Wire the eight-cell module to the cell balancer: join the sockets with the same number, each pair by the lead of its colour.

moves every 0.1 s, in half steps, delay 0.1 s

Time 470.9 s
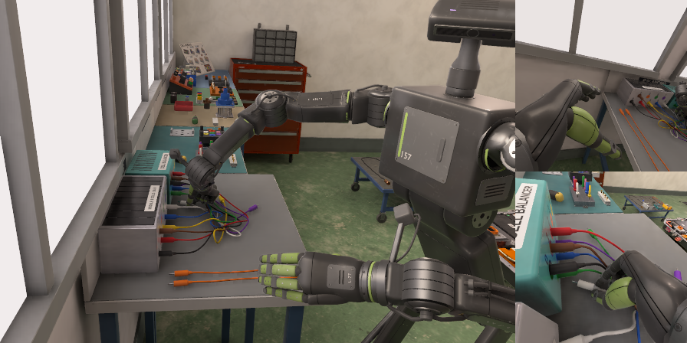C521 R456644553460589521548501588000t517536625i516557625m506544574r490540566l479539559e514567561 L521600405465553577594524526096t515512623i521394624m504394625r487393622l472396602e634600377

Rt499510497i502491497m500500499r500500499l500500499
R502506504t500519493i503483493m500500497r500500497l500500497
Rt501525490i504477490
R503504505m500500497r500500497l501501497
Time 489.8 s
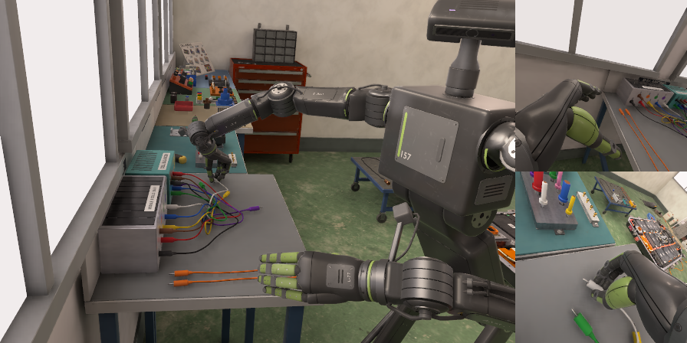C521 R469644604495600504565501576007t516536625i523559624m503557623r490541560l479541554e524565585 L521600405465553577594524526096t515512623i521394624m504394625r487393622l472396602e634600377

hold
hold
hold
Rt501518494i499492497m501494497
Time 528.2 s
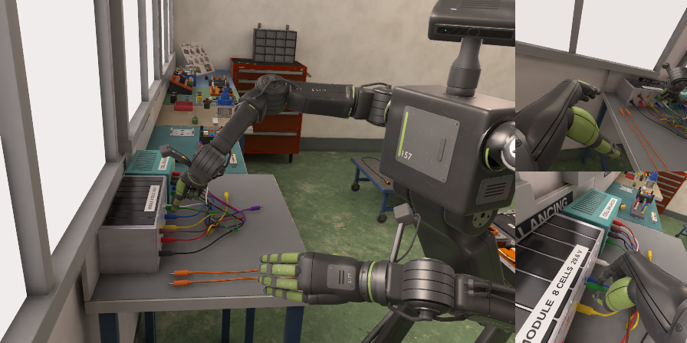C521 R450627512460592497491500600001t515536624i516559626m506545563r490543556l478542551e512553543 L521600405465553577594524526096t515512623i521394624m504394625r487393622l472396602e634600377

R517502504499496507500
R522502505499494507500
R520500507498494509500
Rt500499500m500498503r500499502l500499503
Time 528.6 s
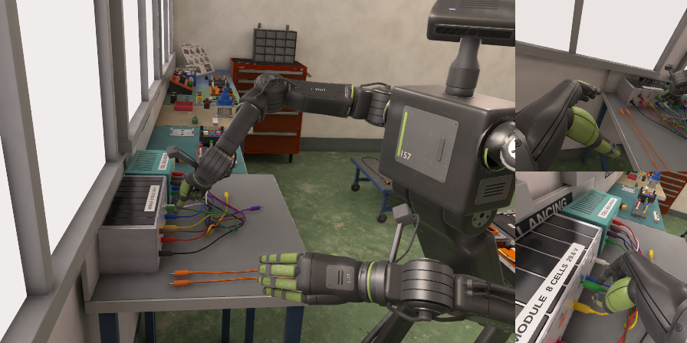C521 R452627512456590495489500599005t515533624i515562626m506545563r490543556l478542551e512552547 L521600405465553577594524526096t515512623i521394624m504394625r487393622l472396602e634600377

R506498502m500499504r500498506
Rt500499501m500499507r500499505l501498506
Rr500499503l500499503
Rt501504501i501494500m500500507r500499505l501499505
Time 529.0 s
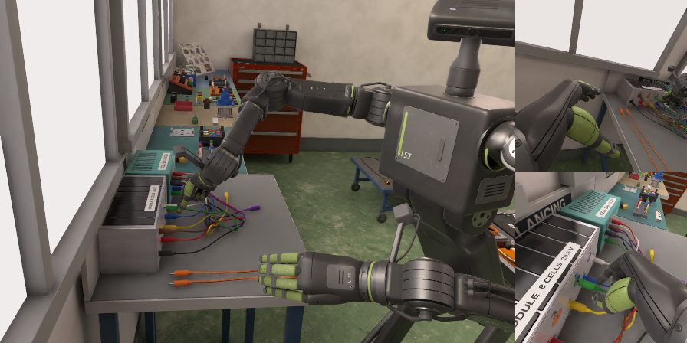C521 R453627512454589494487500599006t515532624i515562626m506544567r490541561l478541554e512552548 L521600405465553577594524526096t515512623i521394624m504394625r487393622l472396602e634600377

Rt501505500
R502498501500502500500t500506500i501494500l501499503
Rt500506500i501494500
Rt500501500i500497500
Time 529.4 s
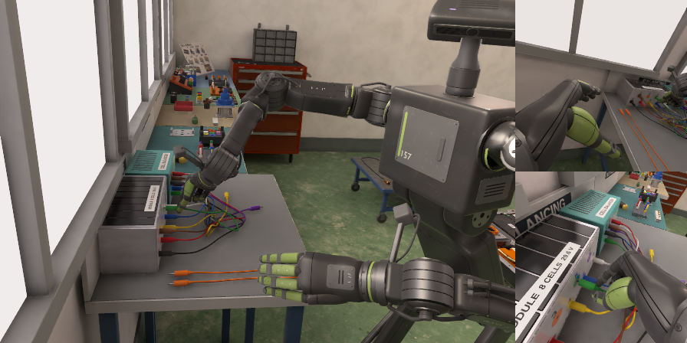C521 R453627512454589494488500599000t515536625i516557626m506544574r490540566l479539559e512552548 L521600405465553577594524526096t515512623i521394624m504394625r487393622l472396602e634600377

Rt501508497i501490496m500500499r500500499l500500499
R502498501t502514494i503484493m500500497r500500497l500500497
Rt502516493i503484493l501500497
Rt501515495i502486495m500500497r500500497
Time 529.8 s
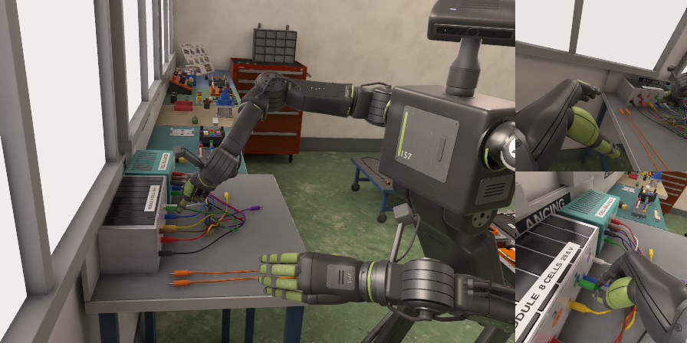C521 R454627512454589494488500599000t515538624i516555626m506544573r490540565l479539558e512552548 L521600405465553577594524526096t515512623i521394624m504394625r487393622l472396602e634600377

R500496500t501514496i502486495m500500497r500500497l501501497
R496496499m500500497
R493494499m500500497r500500497l500500498
R491494498t502516494i503482493m500500497r500500497l500500498
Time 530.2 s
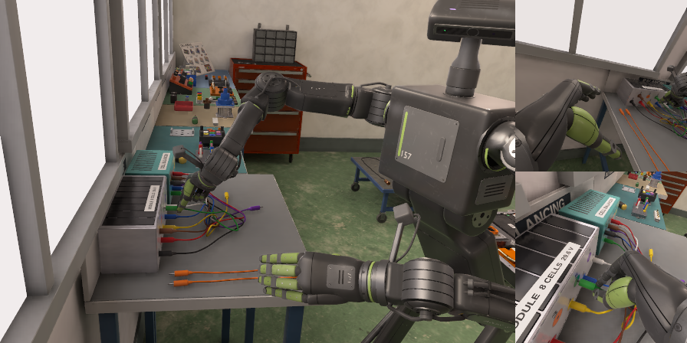C521 R453627512455589495488500599000t515539624i516555626m506544569r490540561l479540555e512552548 L521600405465553577594524526096t515512623i521394624m504394625r487393622l472396602e634600377

R490494497t503519492i504479491m500500497l500500498
Rt503522491i504476490m500500497r500501498l500501498
Rt504524490i505474488m500500497
Rt504526488i506471486m500501498l500501499
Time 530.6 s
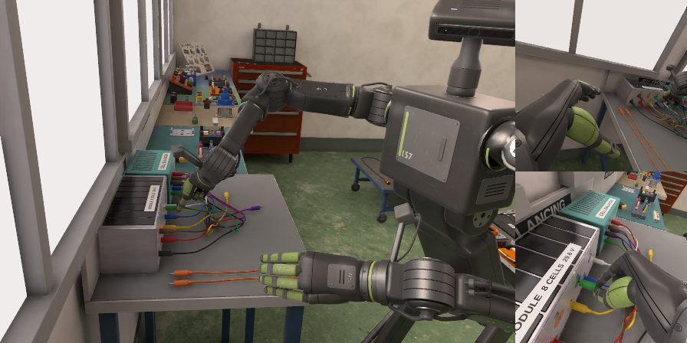C521 R453627512455589495489500599000t514540624i516556626m506544565r490540558l479540552e512552547 L521600405465553577594524526096t515512623i521394624m504394625r487393622l472396602e634600377

Rt504527487i506469484m500501498r499501499l500501499
R491498498
R488496495r500501499l500501499
R487496494
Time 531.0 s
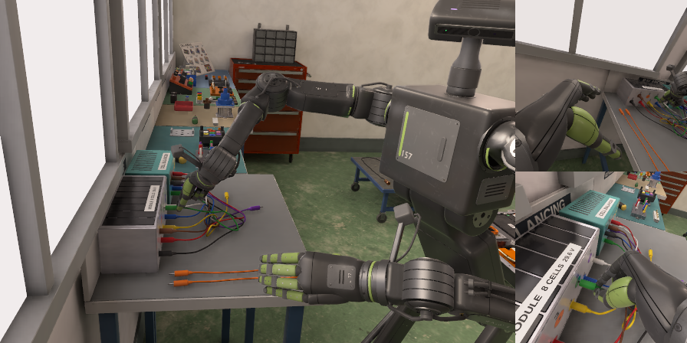C521 R453627512455589495489500599000t514540624i516556626m506545563r490541557l478541551e512552547 L521600405465553577594524526096t515512623i521394624m504394625r487393622l472396602e634600377

R484496494
R485498495r499502499
R484496494
hold
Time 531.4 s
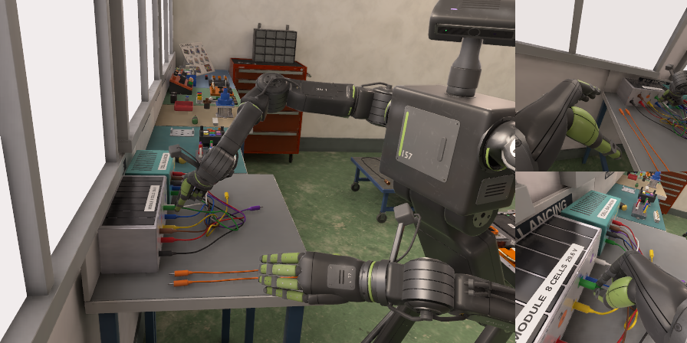C521 R452627512455589495489500599000t514540624i516556626m506545563r490542556l478542551e512553546 L521600405465553577594524526096t515512623i521394624m504394625r487393622l472396602e634600377

hold
hold
R496498499t505526488i506470485
R504496501t504517492i504478490m500500502r500499502l500499501
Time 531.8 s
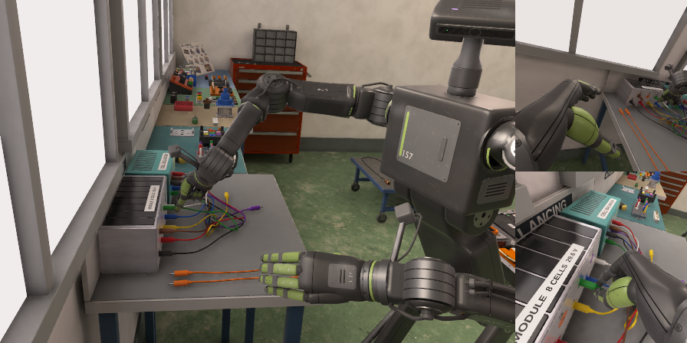C521 R452627512455589495489500599000t514541624i516556626m506545563r490543556l478542551e512553545 L521600405465553577594524526096t515512623i521394624m504394625r487393622l472396602e634600377

R507486504493502499500t502500498i501497497m500498507r501497506l501498505
R511472502488506495500t500488500i499509499m500499510r500498509l500499506
R520460504480510496500t500487501i498512500r500499507l501498507
R531462510471516494500i498513501m500500505r500500504
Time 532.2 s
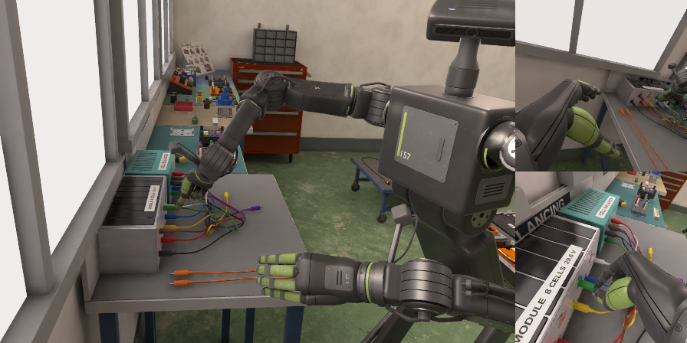C521 R452625512456590492491504600000t516538623i517556624m507543569r490541561l478540555e512551549 L520600405465553577594524526096t515512623i521394624m504394625r487393622l472396602e634600377

R532474515468518494500t500495501i499505500r500500502
R531488513468518494500
R531496513468518494500
R532498512467520495500
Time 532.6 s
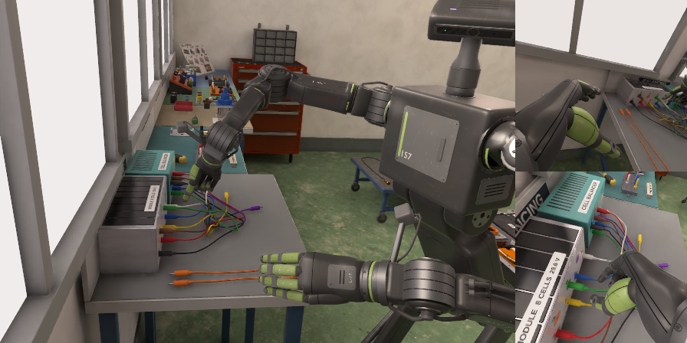C521 R459619513458588478504526596013t515527625i515567625m507544574r490541566l479539559e514548560 L521600405465553577594524526096t515512623i521394624m504394625r487393622l472396602e634600377

R535500511467520498500
R536500510469520500500
R536500510469522500500
R535500509469522500500
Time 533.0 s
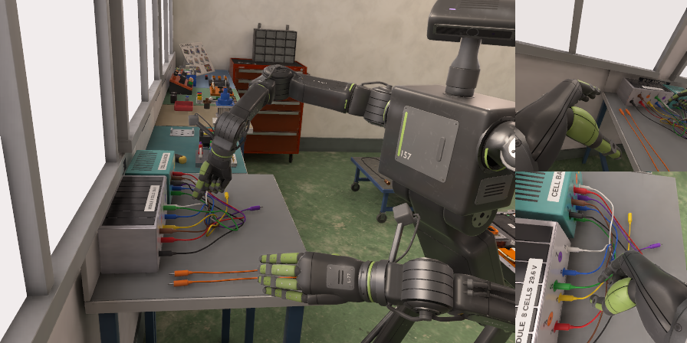C521 R466619515455582464518548586013t515527625i515567625m507544574r490541566l479539559e518550573 L521600405465553577594524526096t515512623i521394624m504394625r487393622l472396602e634600377

R533502507470524501500
R532502506475526502500
R527500505479528500500
R523498501482530500500
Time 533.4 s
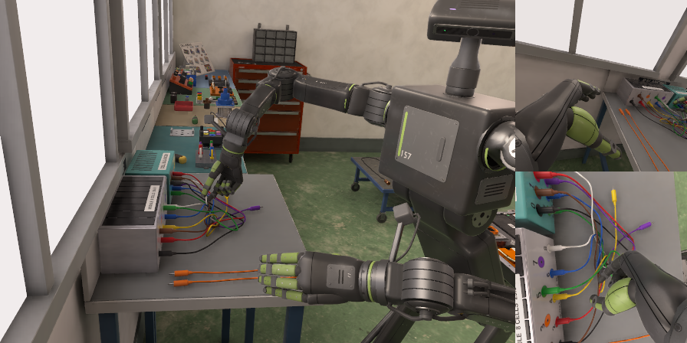C521 R473619516447572456532565569013t515527625i515567625m507543574r490541566l479539559e522552583 L521600405465553577594524526096t515512623i521394624m504394625r487393622l472396602e634600377

R514498499486534498500e502498501
R508498499491536495500
R505498497494536495500
R504498495495536493500
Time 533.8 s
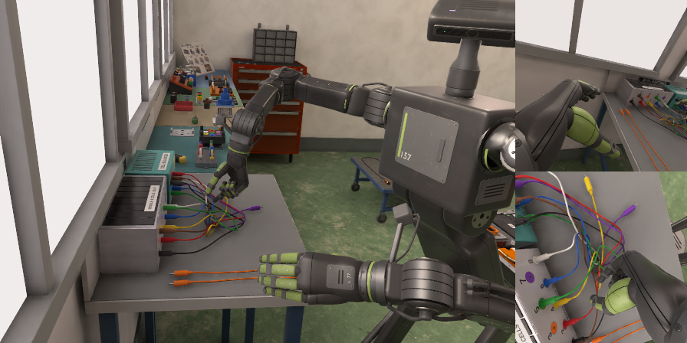C521 R475619516438569463548571551013t515527625i515567625m507543574r490541566l479539559e523552584 L521600405465553577594524526096t515512623i521394624m504394625r487393622l472396602e634600377

R503498497495536493500
R501496498492536493500
R503498500492536493500
R504498501494536495500
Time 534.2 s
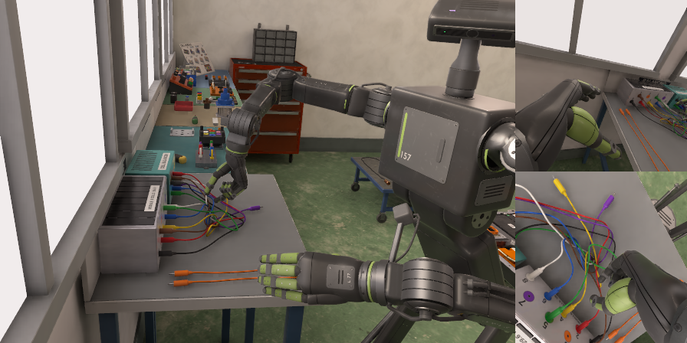C521 R475619516433571478563570533013t515527625i515567625m507543574r490541566l479539559e521553581 L521600405465553577594524526096t515512623i521394624m504394625r487393622l472396602e634600377

R506498502494536495500
R510498506492536493500
R514496515491536495500
R519496521491536495500e508498515
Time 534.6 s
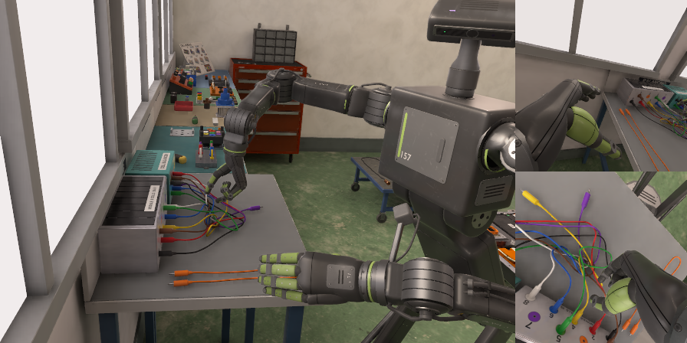C521 R476619517432573493572568510013t515527625i515567625m507543574r490541566l479539559e521553580 L521600405465553577594524526096t515512623i521394624m504394625r487393622l472396602e634600377

R525498526492536493500e512498520
R525498529492536493500e516498527
R525498532492536491500
R525496529495534488500
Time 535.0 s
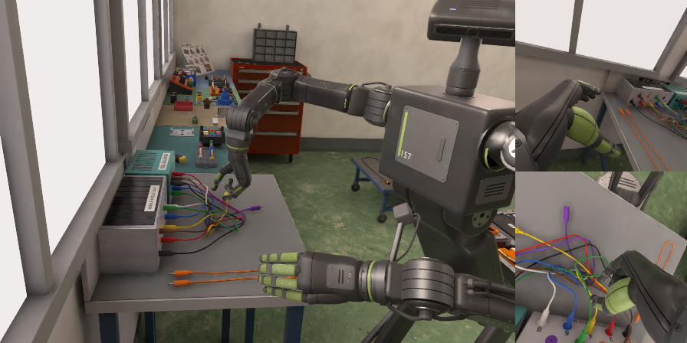C521 R481619523435576506575565486013t515527625i515567625m507544574r490541566l479539559e524553585 L521600405465553577594524526096t515512623i521394624m504394625r487393622l472396602e634600377

R523494528497532482500
R521496528498532480500
R518496526500530479500
R518496526501528474500
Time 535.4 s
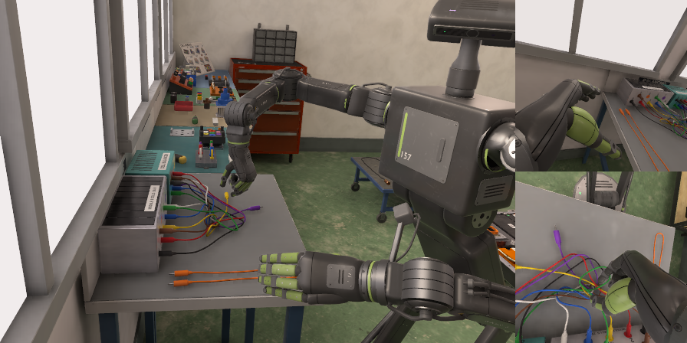C521 R486619529448584519576555465013t515527625i515567625m507544574r490541566l479539559e526553589 L521600405465553577594524526096t515512623i521394624m504394625r487393622l472396602e634600377

R518496526501528474500
R516498524501528474500
R518498526501526474500
R518498526499526473500
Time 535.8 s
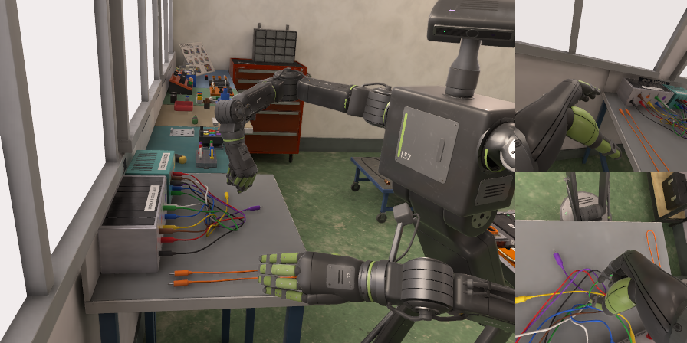C521 R490619535470591528576540449013t515527625i515567625m507543574r490541566l479539559e527554590 L521600405465553577594524526096t515512623i521394624m504394625r487393622l472396602e634600377

R518496528499526473500
R518496531499526473500
R518498531499526473500
R520500533499526473500
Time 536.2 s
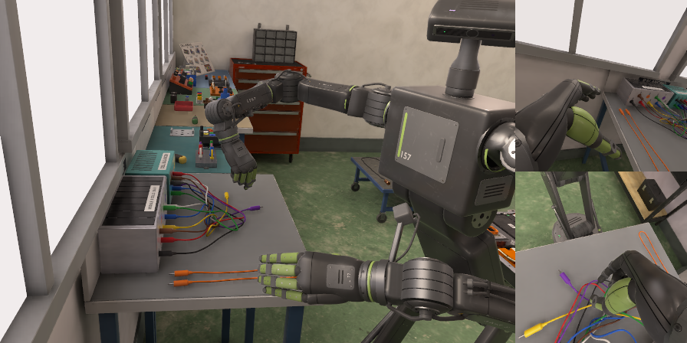C521 R495619541495595531571525434013t515527625i515567625m507543574r490541566l479539559e528555592 L521600405465553577594524526096t515512623i521394624m504394625r487393622l472396602e634600377

R520504533499524473500
R518510534499524473500
R520528533499524473500
R518544528498522475500
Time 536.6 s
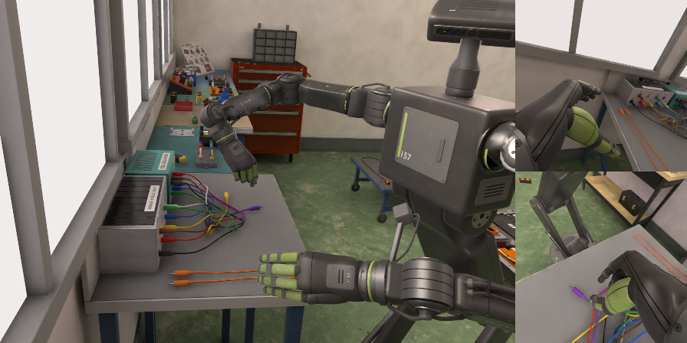C521 R499620548520594529561511422013t515527625i515567625m507543574r490541566l479539559e530558594 L521600405465553577594524526096t515512623i521394624m504394625r487393622l472396602e634600377

R513554519499516483500
R508558509499510492500e492514488
R507558504500506494500
R506556502
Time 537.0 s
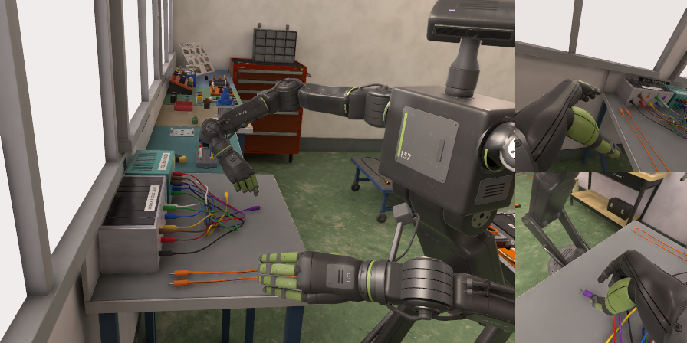C521 R502631553536590524552502414013t515527625i515567625m507543574r490541566l479539559e529562593 L521600405465553577594524526096t515512623i521394624m504394625r487393622l472396602e634600377

R504550501500502497500
R503538500
R503520500
R503506500500500500500
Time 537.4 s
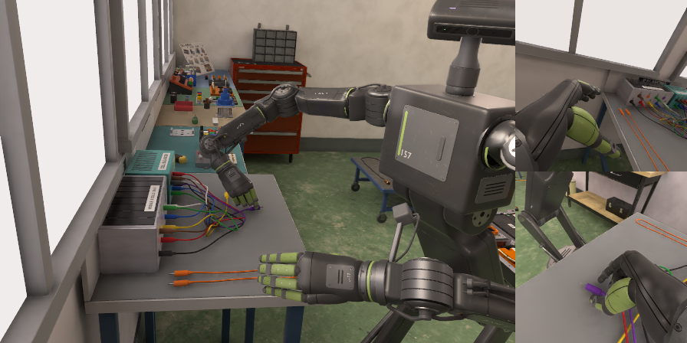C521 R503642553539589523550500413013t515527625i515567625m507543574r490541566l479539559e527566589 L521600405465553577594524526096t515512623i521394624m504394625r487393622l472396602e634599377

R503498500
hold
hold
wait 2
R501496498
